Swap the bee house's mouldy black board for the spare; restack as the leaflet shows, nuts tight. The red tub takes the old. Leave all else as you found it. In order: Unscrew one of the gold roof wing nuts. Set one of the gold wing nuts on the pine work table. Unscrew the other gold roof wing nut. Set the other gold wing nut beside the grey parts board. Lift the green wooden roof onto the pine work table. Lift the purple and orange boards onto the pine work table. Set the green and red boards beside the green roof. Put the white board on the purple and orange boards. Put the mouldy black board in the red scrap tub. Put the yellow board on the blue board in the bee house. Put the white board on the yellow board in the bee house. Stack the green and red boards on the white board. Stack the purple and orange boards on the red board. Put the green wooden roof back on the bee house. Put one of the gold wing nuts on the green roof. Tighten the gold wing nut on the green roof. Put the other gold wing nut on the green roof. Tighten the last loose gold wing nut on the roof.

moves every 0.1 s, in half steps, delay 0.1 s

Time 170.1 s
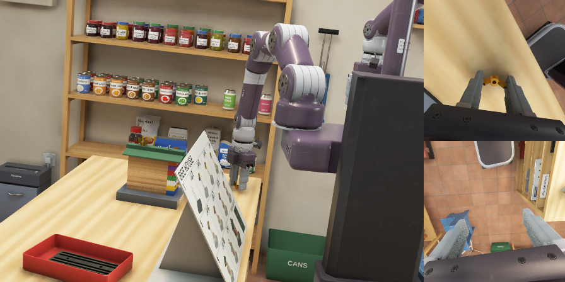C514 R627565687501600500400501501094e651471634 L539648710501600501560500420039e546525684

L495416494499500501500
L481410482
L466414471
L448418461
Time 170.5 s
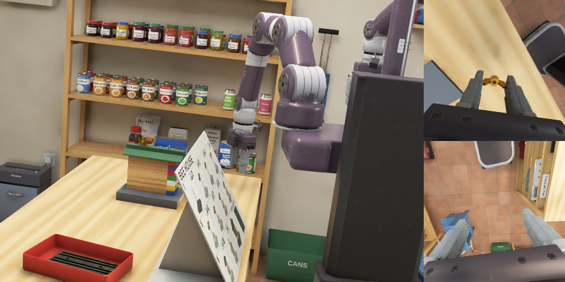C514 R627565687500600500400500501094e651471634 L535630707500600501560501420039e544510677

L436418453
L429416448497498500500
L428416447
L429416445499498501500
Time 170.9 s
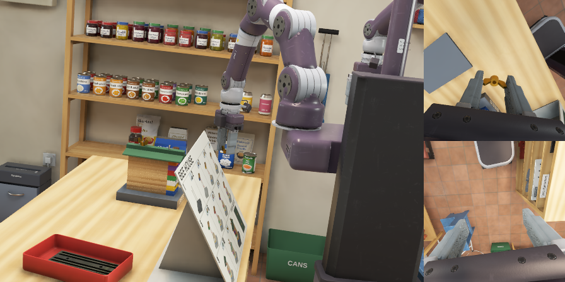C514 R627565687500600500400500501094e651471634 L521613697501600501561500421039e538496664

L429420445499498501500
L425432444
L421450442
L417472438
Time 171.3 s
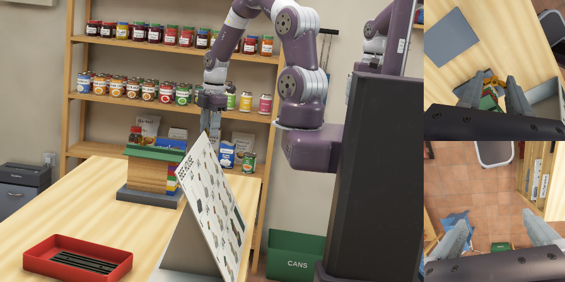C514 R627565687500600500400500501094e651471634 L505600687501600501561500421039e534488652

L411488435
L410498436
L415502439
L432504448
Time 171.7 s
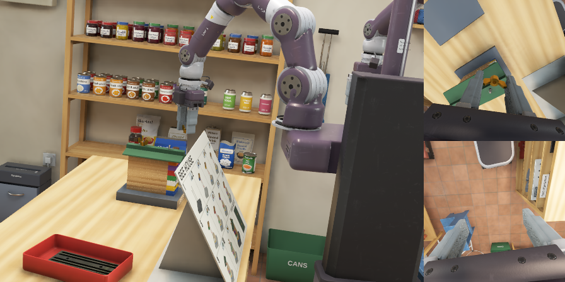C514 R627565687500600500400500501094e651471634 L487599674501600501561500421039e524489646

L451506461
L471514477
L486520488
L495514494
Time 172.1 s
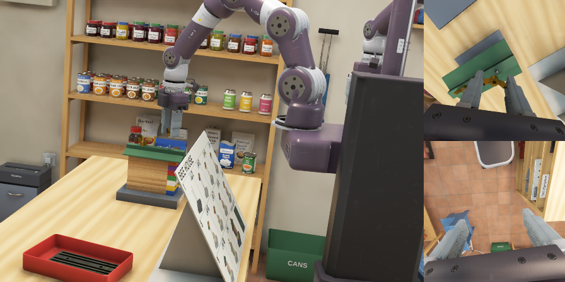C514 R627565687500600500400500501094e651471634 L479602669501600501561500421039e519492644

L500504497
hold
hold
hold
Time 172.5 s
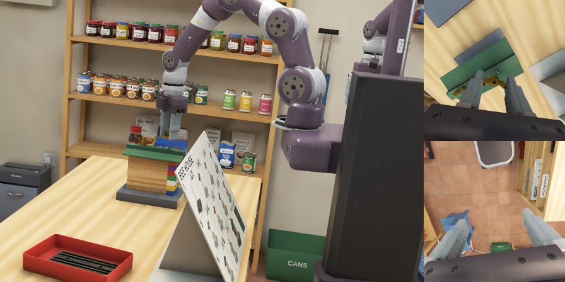C514 R627565687500600500400500501094e651471634 L479603669500600500561500421039e519493644

L506500497
L507504496
L509506498
L506508497
L504510499
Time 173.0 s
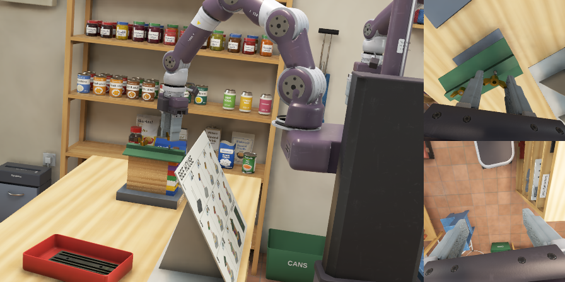C514 R627565687501600500400501501094e651471634 L480604668500600500561500421039e519493644

L503510497
L503508497
L501508499
L501510499
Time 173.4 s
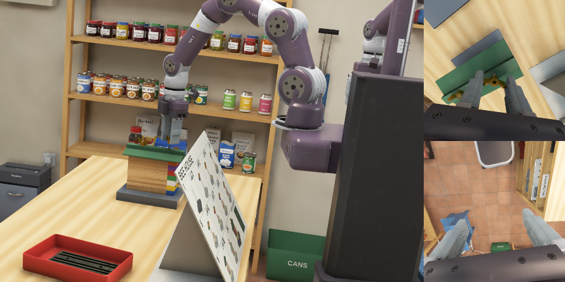C514 R627565687501600500400501501094e651471634 L480606668500600500561500421039e518494645

L503510497
L503508497
L501508499
L501508499
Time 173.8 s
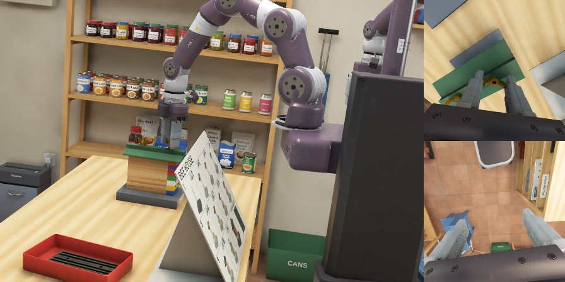C514 R627565687501600500400501501094e651471634 L480609668500600500561500421039e517496646

hold
hold
hold
L501498499
hold
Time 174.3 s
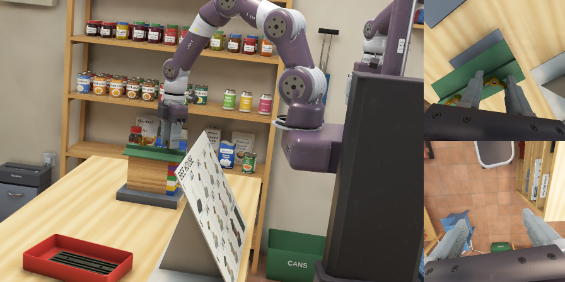C514 R627565687501600500400501501094e651471634 L480609668501600500561500421039e517496646

hold
hold
L501498499500500500512
hold
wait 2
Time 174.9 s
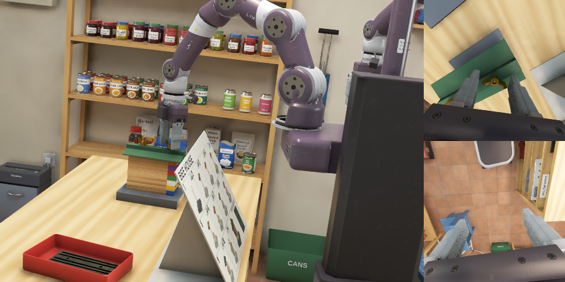C514 R627565687501600500400501501094e651471634 L480609668501600500561500421051e517496646

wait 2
L500498497
L488494487
L476490476499500501500
L486490470
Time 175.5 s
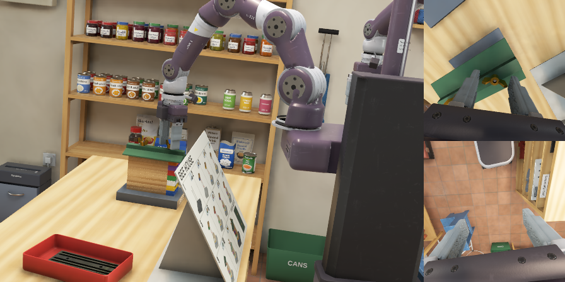C514 R627565687500600500400500501094e651471634 L478609667500600500561500421051e516496644

L507492469
L527494494
L540496523
L549498534
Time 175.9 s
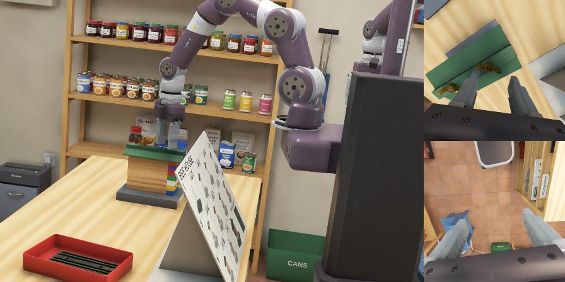C514 R627565687501600500400501501094e651471634 L480608664500600500561500421051e518494644

L557498524500500500500
L551500494
L537500464
L510498448
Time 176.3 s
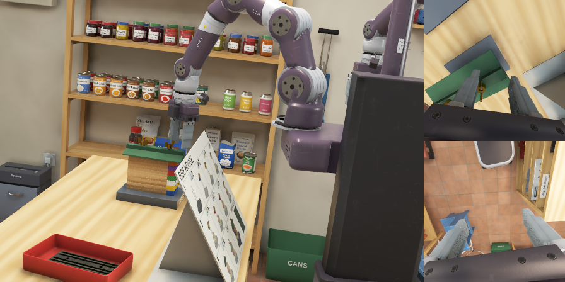C514 R627565687501600499400501501094e651471634 L490608666499600500562500421051e523491644

L480498448
L458498457
L448498472
L450498502
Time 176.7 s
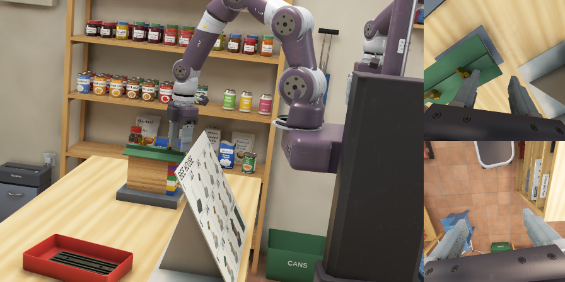C514 R627565687500600500400500501094e651471634 L485608657500600500561500421051e519492639

L463498531
L492498548
L520498549
L543498542
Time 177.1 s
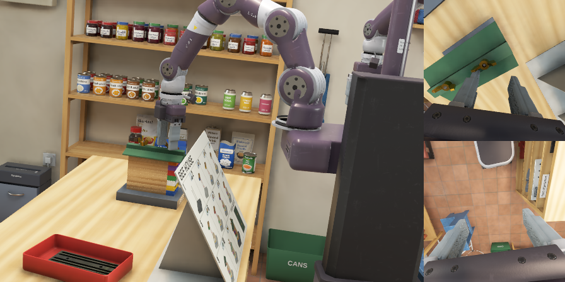C514 R627565687501600500400501500094e651471634 L480608663500600499562499421050e518495644

L555498528
L555498499
L544500468
L515500451
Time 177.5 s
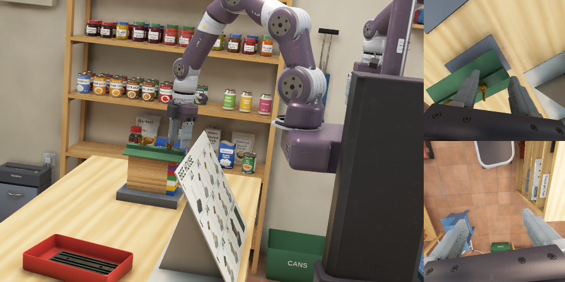C514 R627565687501600500400501501094e651471634 L489608667499600499562500421051e523492644

L486500445
L463498453
L452498465
L449498495
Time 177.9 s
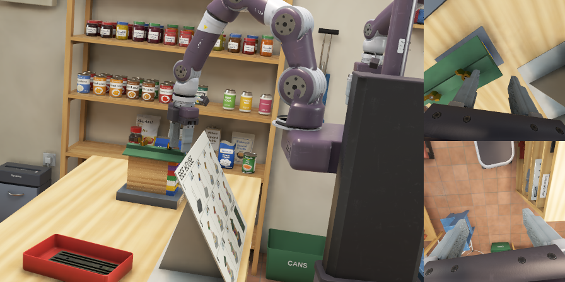C514 R627565687500600500400500501094e651471634 L486608658500600500561500421051e519492639

L459498523
L486498545
L516498550
L540498545
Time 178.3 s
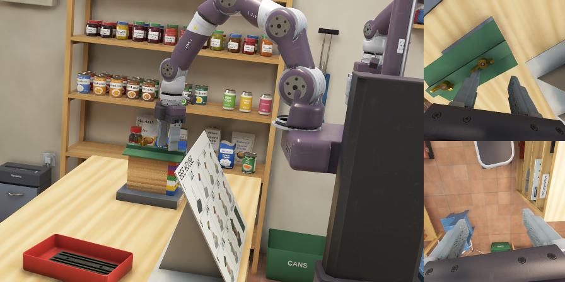C514 R627565687501600500400501501094e651471634 L479608663500600499562499421050e517495643

L552498534
L556498506
L548498476
L521498454
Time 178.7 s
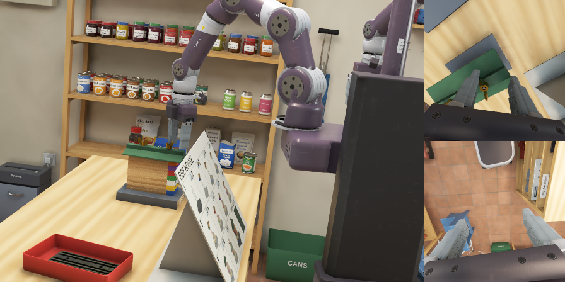C514 R627565687501600500400501501094e651471634 L489608667499600499562500421051e523492645

L494498446
L469498450
L454498461
L447498489
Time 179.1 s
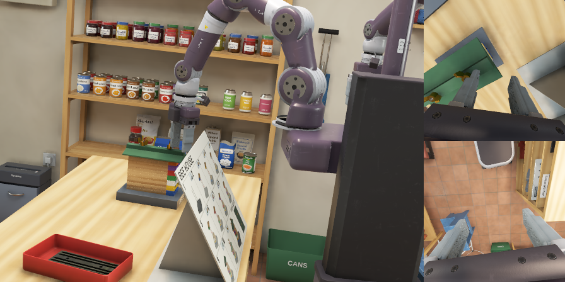C514 R627565687500600500400500501094e651471634 L486608658500600500561500421051e519492640

L454498517
L480498540
L507498550
L533498548
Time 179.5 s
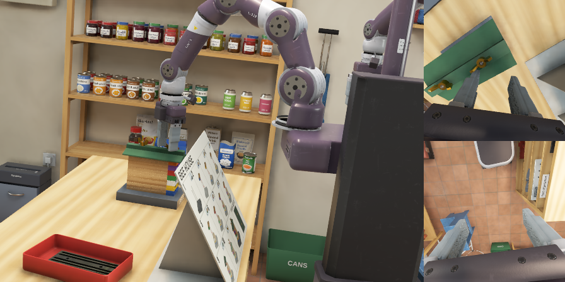C514 R627565687501600500400501501094e651471634 L479608662500600500561499421050e517495643

L548498538
L556500511
L552500483
L529498458
